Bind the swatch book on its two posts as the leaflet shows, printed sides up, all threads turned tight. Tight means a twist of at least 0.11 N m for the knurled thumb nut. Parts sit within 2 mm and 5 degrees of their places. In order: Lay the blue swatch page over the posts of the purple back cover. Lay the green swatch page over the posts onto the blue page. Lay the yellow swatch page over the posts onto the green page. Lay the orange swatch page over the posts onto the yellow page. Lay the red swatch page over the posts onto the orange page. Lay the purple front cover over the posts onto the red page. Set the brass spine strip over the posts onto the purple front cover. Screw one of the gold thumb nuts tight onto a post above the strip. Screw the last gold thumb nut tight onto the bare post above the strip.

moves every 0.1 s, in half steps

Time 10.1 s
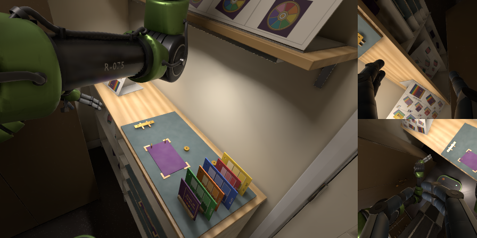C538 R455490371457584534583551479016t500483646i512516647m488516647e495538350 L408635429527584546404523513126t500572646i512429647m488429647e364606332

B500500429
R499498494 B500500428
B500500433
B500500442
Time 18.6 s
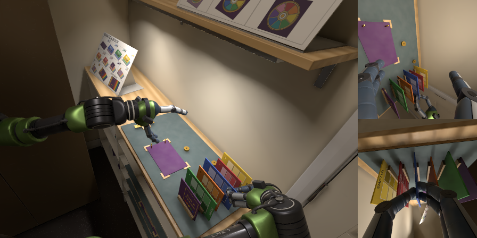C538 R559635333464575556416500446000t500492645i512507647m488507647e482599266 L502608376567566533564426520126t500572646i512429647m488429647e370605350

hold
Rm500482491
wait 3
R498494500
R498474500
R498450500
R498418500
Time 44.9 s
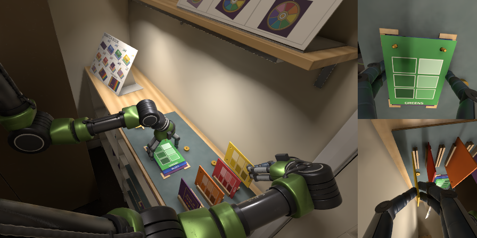C538 R575619347465574557415501447000t500493644i512507646m488507646e499587275 L500655390504600499585497553107t500562645i512438646m488438647e401607354

R486394504497500506500 L496476499t500504500i500497500m500497500
R473416510496500513500 L496446499501500496500t500510500i500490500m500490500
R448454521491500523500 L499414492505502491500t500508500m500492500
R429486527488502534500 L500394484510504485500i500495500
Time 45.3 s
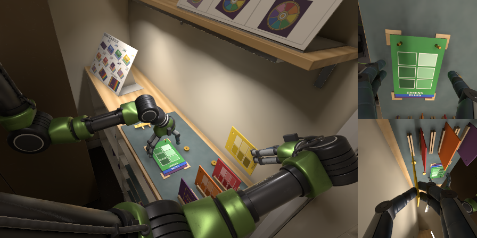C538 R571604348460574555415494447000t500493644i512507647m488507646e501585277 L500648390506600500585495552125t500571645i512430646m488430647e400607354

R414506534485502540500 L503384473517506476500
R410512534485504542500 L504382467522508469500
R406514537485504542500 L506382465524510465500
R408516534483504543500 L505382463523510463500
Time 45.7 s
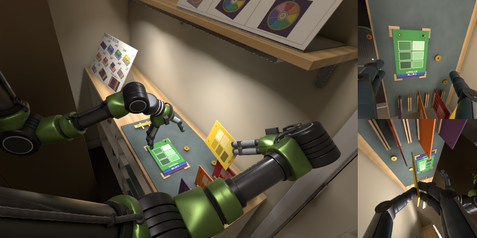C538 R556605354444566550419469451000t500493644i512507647m488507646e498586281 L502628385523597511585475547126t500573645i512429646m488429647e395607352

R408516536483502543500 L505388463523510463500
R410514536483502543500t500520489i500482490 L505402463525508462500
R408514536485504542500 L506432465525508462500
R412514534485504542500 L506462465525508462500
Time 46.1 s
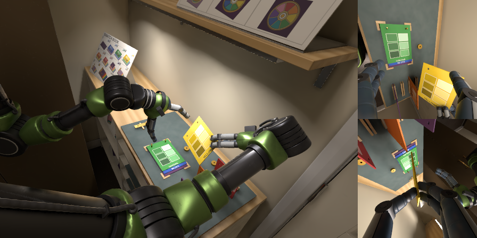C538 R539608361429555545429444457000t500493644i512507646m488507646e494587284 L504610379545586523578450537126t500573645i512429646m488429647e387608350

R423512526489502536500 L505486463523510463500
R442508520491502525500 L505498463524510465500
R465504513494500515500 L506502469520508469500
R484502504497500506500 L503504477515506478500
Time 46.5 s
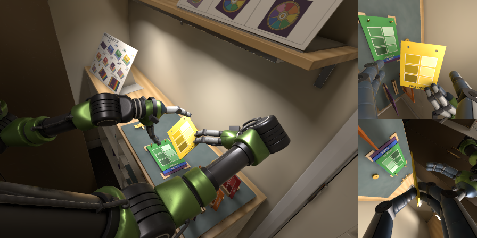C538 R528610365421544543440430462000t500493644i512507646m488507646e491589286 L505608374563571532567430524126t500573645i512429646m488429647e376607351

L502502486508504487500
hold
hold
hold
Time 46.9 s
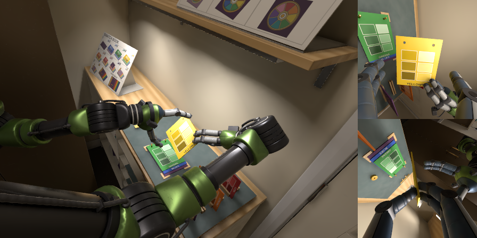C538 R528610365421544543441429462000t500493644i512507646m488507646e491588286 L506608372567566533563425520126t500573645i512429646m488429647e373606351

hold
L506506503
L517516508
L532532516500500498500
L541542519
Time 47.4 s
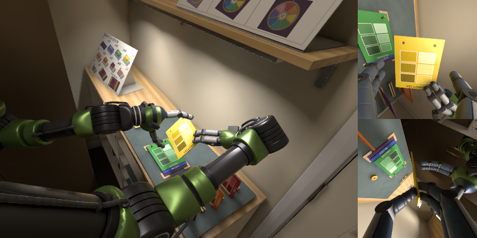C538 R528610365421544542441429462000t500493644i512507646m488507646e491589286 L509611373567566533563425520126t500573645i512429646m488429647e376607351

L539538517
L528526512500502498500
L513512506
hold
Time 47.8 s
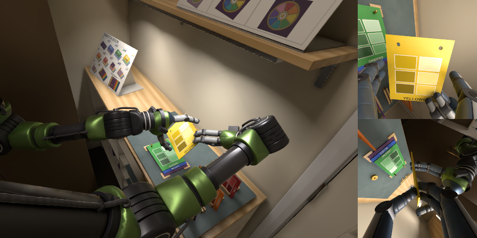C538 R528610365421544543441429462000t500493644i512507646m488507646e491589286 L515616376568566532563425520126t500573645i512429646m488429647e380607350

L498500498
hold
Lt500491500i500510500m500508500
R500498500 Lt500487500i500513500m500512500
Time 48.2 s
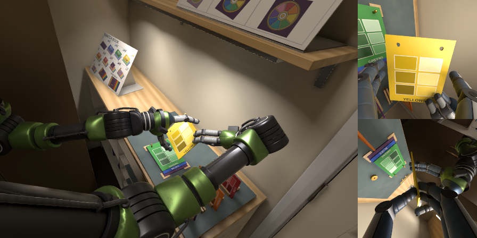C538 R528610365421544542441429462000t500493644i512507646m488507646e491589286 L514616376568565532563425520123t500571645i512431646m488430647e380607350

Lt500487500i500513500m500511500
Lt500488500i500512500m500511500
Lt500498501i500502501m500499500
Lt500493502i500506502m500503501
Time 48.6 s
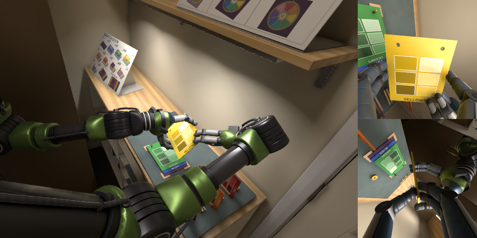C538 R528610365421544542441429462000t500493644i512507646m488507646e491588287 L515617376568565532563425520105t500562645i512440646m488440646e380607350

Lt500487503i500510502m500507502
Lt500483502i500513502m500511502
hold
Li500514501m500511501
hold
R498498498t500519490m500481491
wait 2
Rt500510496i500491496m500490496
Rt500501500i500499500m500500499
Rt500499500i500501500m500502500
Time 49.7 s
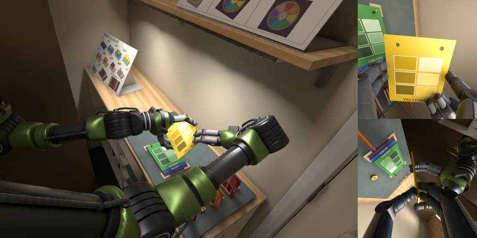C538 R528610365421544543441429462000t500492645i512508647m488508647e491588286 L514617376568565532563425520104t500561645i512440646m488440647e380607350

Rt500498500i500503500m500503500
Rt500497499i500503499m500503499
Rt500493500i500507500m500506500
Rt500492500i500506500m500506500
Rt500495500
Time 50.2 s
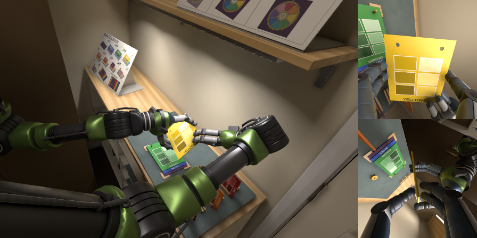C538 R528610365421544543441429462011t500486645i512514646m488514647e491588286 L514617376568565532563425520104t500561645i512440646m488440647e380607350

Rt500498500
hold
Rt500499501
hold
R507494493
R524484483
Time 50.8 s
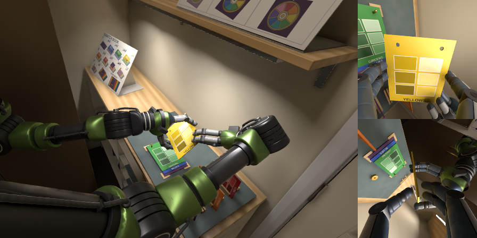C538 R528610365421544542441429462016t500483646i512516646m488516647e491588286 L514617376568565532563425520104t500561645i512440646m488440647e380607350

R542480466503500494500 L498500500498498502500
R554484449506500483500 L496504501497498504500
R550496435511498472500 L493512505493496511500
R539508430513496464500 L487522510487494522500
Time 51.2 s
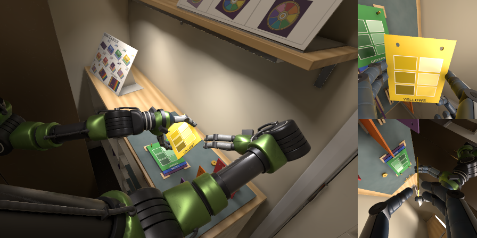C538 R538608356426550544434438459016t500483646i512516646m488516647e494588283 L514618377565569532565428523104t500561645i512440646m488440647e380607350

R529518430515496460500 L484530514482492531500
R525522430515496458500 L482536514478490535500
R525522430515496458500 L480540517479490537500
R525522430515496458500 L480540517477490539500
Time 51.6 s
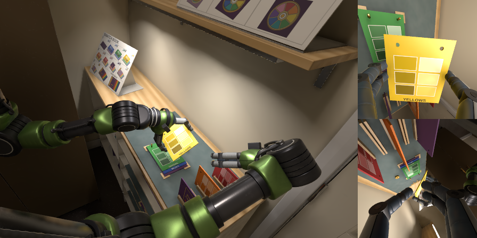C538 R543612344439563548422460452016t500483646i512516646m488516647e489594275 L511625380547584525577446536104t500561645i512440646m488440647e386608350

R525524430517496457500 L480540517477490539500
R525526430517496457500 L482540516477490539500
R523538432515496460500 L482540516477490537500
R522560435515498462500 L480540519477490537500
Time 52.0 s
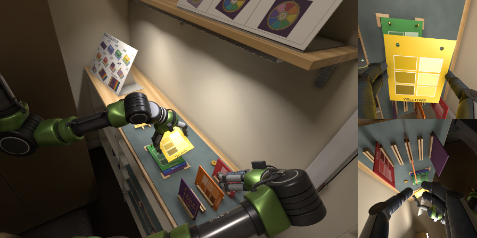C538 R549618332455572553416486448016t500483646i512516646m488516647e481599267 L507633382525596514584471546104t500561645i512440646m488440647e395607352

R517568447512498468500 L480548519479490537500
R509558464509498479500 L480560519479490537500
R504536481504500487500 L484568514482492533500
L487564512487494524500
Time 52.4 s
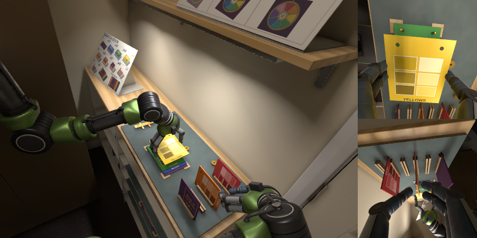C538 R551627326464574557416499446016t500483646i512516646m488516647e474602263 L504642385506600503585493553104t500561645i512440646m488440647e404607354

L493548507492496513500
L494524503
hold
R498498500
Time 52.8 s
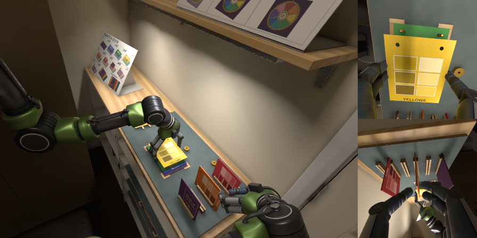C538 R551628326465574557415500447016t500483646i512516646m488516647e474602262 L503648386500600500584500554104t500561645i512440646m488440647e405606355

hold
hold
R495506507 L497502506
R491514511500498500500 L491504511500502498500
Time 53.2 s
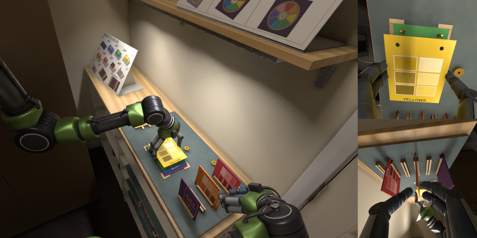C538 R551628326464574557415500447016t500483646i512516646m488516647e474602262 L503648386500600500584500554104t500561645i512440646m488440647e405606355

R485528522 L486506520
R482536529 L483506524498502498500
R481534527 L487506522498502498500
R486524520t500505500i500496500m500495500 L490506513
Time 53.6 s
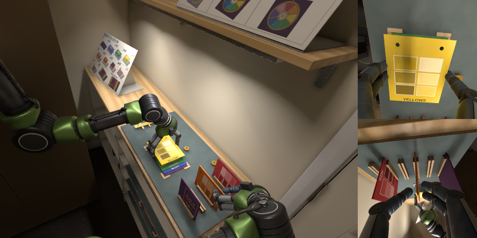C538 R548634331464574556416500446016t500483646i512516646m488516647e472603263 L501650390501600498585500553104t500561645i512440646m488440647e404607355

Rt500506500i500495500 L495506505
R494504503t500506500m500495500 L496508501
Rt500506500i500495500m500494500 L498510500
Rt500506500i500495500m500494500 L498510500
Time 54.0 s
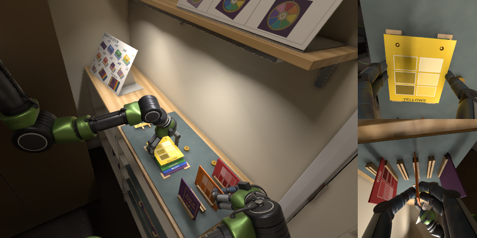C538 R548635331464574556416500446003t500490646i512510647m488510647e471603263 L500652390501600498585500553104t500561645i512440646m488440647e403607355

Rt500506500i500495500m500494500 L498508500
Rt500501499i500495500m500499499
Rt500506497i500496498m500495498
Rt500515492i500490495m500489494
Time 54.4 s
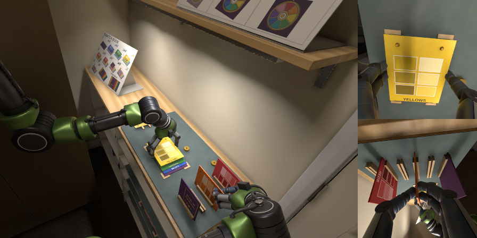C538 R548635331464574556416500446000t500491646i512508647m488508647e471603263 L500653390501600498585500553104t500561645i512440646m488440647e403607355

Rt500523488i500485492m500483492
Rt500523487i500483492m500481491
Ri500483491
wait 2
L500506500
L500514500t500489501i500510501m500508501
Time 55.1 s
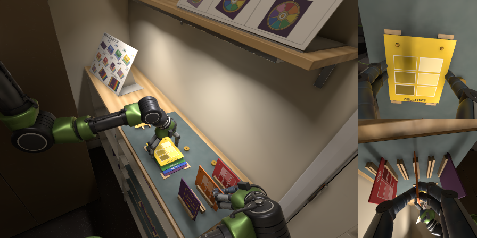C538 R548635331464574556416500446000t500493645i512507646m488507647e471603263 L500653390501600498585500553104t500561645i512440646m488440647e403607355

L498514500t500496501i500503501m500503501
L498508500t500501500i500499500m500499500
Lt500502500i500498500m500498500
Lt500503500i500497500m500497500
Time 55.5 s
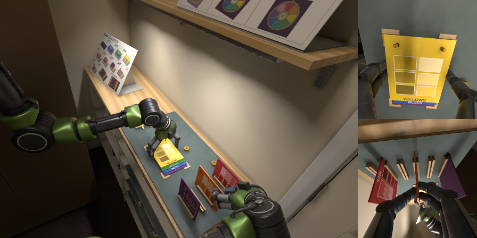C538 R548635331464574556416500446000t500493645i512507646m488507647e471603263 L500655390501600498585500553107t500562645i512438646m488438647e403607355

L498496498t500504500i500496500m500496500
L498488498t500509500i500491500m500491500
R498496500 L498464498m500493500
R498490500 L498436498502500498500i500496501m500496500
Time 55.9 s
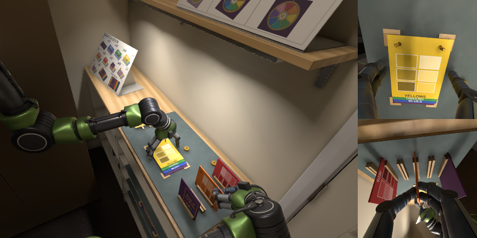C538 R548635331464574556416500446000t500493645i512507646m488507647e471603263 L500654390501600498585500553121t500569645i512431646m488431647e403607355

R498468500 L501410490507502489500
R498440498 L502394482512504482500
R498410498 L502388471517506474500
R498392498 L504384467520508469500
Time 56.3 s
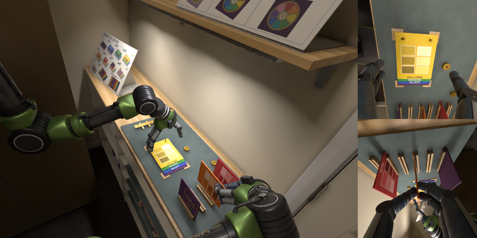C538 R548627331464574556416500446000t500493645i512507646m488507647e472603264 L501636388510599504585489551126t500573645i512429647m488429647e400607354

R496382501 L505386463522510465500
R496384503 L505388463522510465500
R492408513497500508500 L505398463524510465500
R485438526494500517500 L505412463523508463500
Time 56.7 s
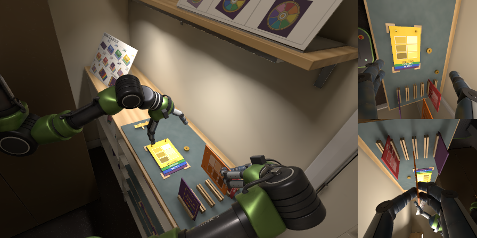C538 R547607332464574556416499447000t500493645i512507646m488507647e478601266 L503616382531593517583465543126t500573645i512429647m488429647e394608351

R475474542489502528500 L505442463523508463500
R469496555486502534500 L507470465523508463500
R464510563485502540500 L506492465524510465500
R462512565485504540500 L506500465524510465500
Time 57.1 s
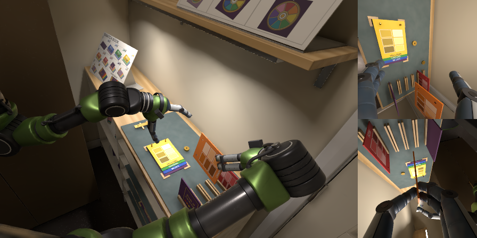C538 R543604339453571552416483448000t500493645i512507646m488507647e483597271 L505608376549583526576444534126t500572645i512429647m488429647e384607350

R462514563485504540500 L506504467520510467500
R462514563485504540500 L504504471516508472500
R464514563485504542500 L501502480512506480500
R464514563485504542500 L500500488
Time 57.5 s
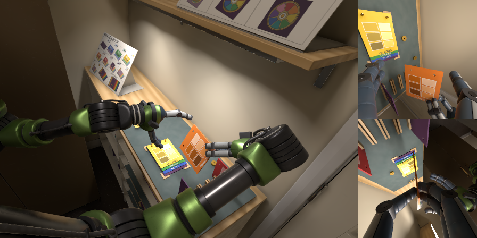C538 R536607350437562547423457452000t500494645i512507646m488507647e487594278 L506608371565569533565427522126t500572645i512429647m488429647e375606351

R464514563485504540500
R464514561485504538500
R470510548488504530500
R476508533491502523500
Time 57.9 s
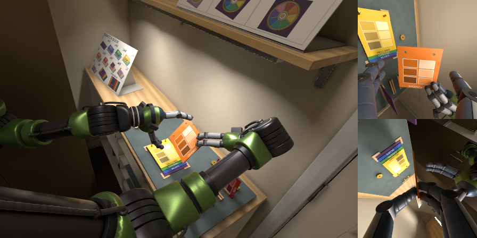C538 R530610362423547543437434460000t500494645i512507646m488507647e490590285 L507608370567566533563425520126t500572645i512429647m488429647e374606351

R486502518
hold
L498500498
Rt500520488m500481490
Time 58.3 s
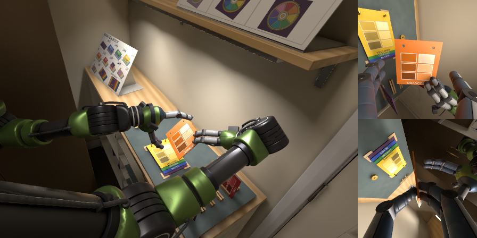C538 R528610365421544542440430461000t500494645i512507646m488507647e491589286 L507608370567566533563425520126t500572645i512429647m488429647e374606351

hold
hold
hold
R498500498
hold
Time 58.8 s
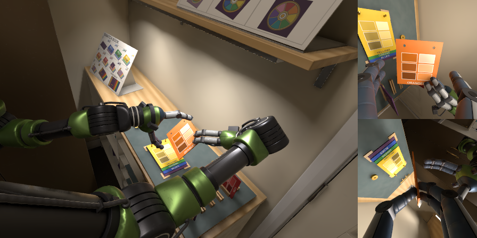C538 R528610365421544543440430461000t500493645i512507646m488507646e491589286 L507609371567566533563425520126t500572645i512429647m488429647e374606351

R500500498
hold
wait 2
L506506501
L517516506
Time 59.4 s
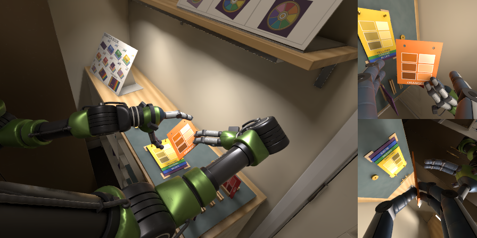C538 R528610365421544543440430461000t500493645i512507646m488507646e491589286 L507609370567566533563425520126t500572645i512429647m488429647e374606351

L534530514500498500500
L543540517
L538538515500496500500
L528526511
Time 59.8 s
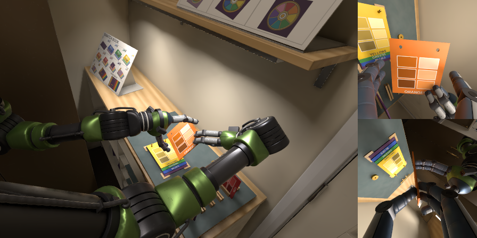C538 R528610365421544543440430461000t500493645i512507646m488507646e491589286 L514615373567566534563426521126t500572645i512429647m488429647e380607351

hold
L502502502
R496498499
L498500498t500495500i500504500m500504500
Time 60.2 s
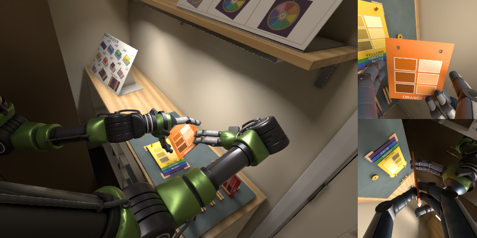C538 R528610365421544543440430461000t500493645i512507646m488507646e491589286 L515616374567566534563425522126t500572645i512429647m488429647e382607351

Lt500487500i500511500m500512500
Li500511500m500512500
Rt500520490i500482491 Lt500488500i500510500m500511500
Lt500499500i500501500m500499500
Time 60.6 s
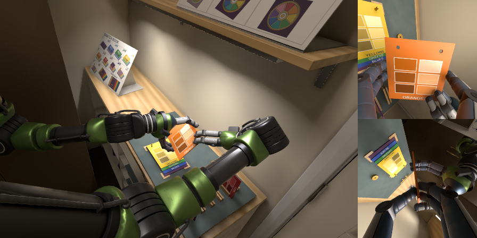C538 R528610365421544543440430461000t500493645i512507646m488507646e491589286 L516617374566566534563426522106t500562645i512439647m488439646e382607351

Lt500495502i500502501m500503501
Lt500489502i500506502m500508502
Lt500484502i500511502m500512502
hold
Li500511501m500512501
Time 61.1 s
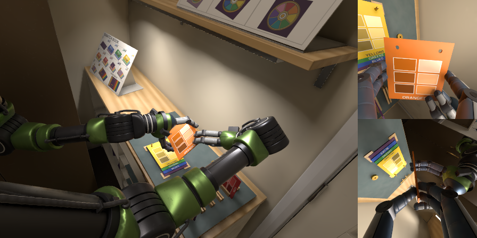C538 R528610365421544542440430461000t500493645i512507646m488507646e491589286 L516617374566566534563425522104t500560646i512438647m488439647e382607351

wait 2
Rt500510495i500491496m500490496
Rt500501500i500499500m500499500
Rt500498500i500501500m500501500
Rt500497500i500503500m500503500
Rt500497499i500504499m500504499
Rt500493500i500508500m500507500
Rt500493500i500506500m500506500
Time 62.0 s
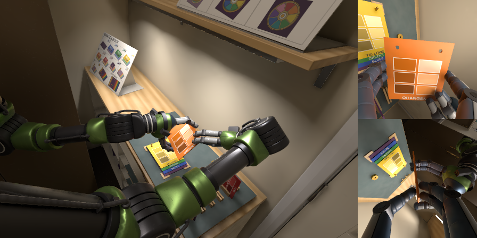C538 R528610365421544543440430461005t500489645i512511646m488511647e491589286 L515617374566566534563426522104t500560646i512439647m488439646e382607351

hold
hold
hold
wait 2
R507494493
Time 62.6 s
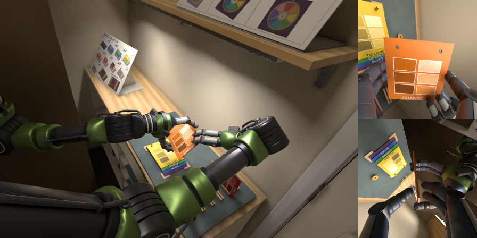C538 R528610365421544543440430461016t500483645i512516646m488516647e491589286 L515617374566566534563426522104t500560646i512439647m488439646e382607351

R524486485
R545480472501500494500 L496500501498500502500
R563482459504500485500 L496504501497500504500
R570492452509498475500 L493510507493498511500
